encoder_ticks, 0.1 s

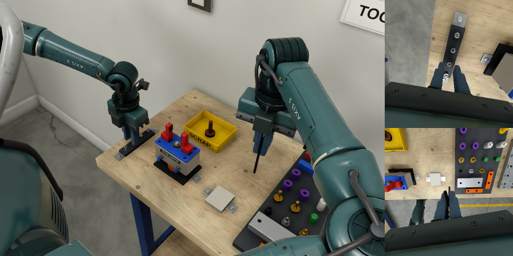R joints 106 39 -93 89 -77 98 -142, 496 -196 223, -2 0 -100, 20 -98 0, 4. L joints 98 38 -115 101 -87 70 -119, 453 171 40, -1 1 -100, 1 -100 -1, 20. Torso joints 398. Base. Camera 57 -368 707, 56 45 -69, 64 -77 2
3252,2495,985,3057,1170,3160,434,4,3165,2484,744,3202,1060,2849,698,20,398,0,0,2048

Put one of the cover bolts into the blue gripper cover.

3252,2496,985,3058,1170,3160,434,0,3161,2480,725,3201,1051,2822,702,20,398,0,0,2048
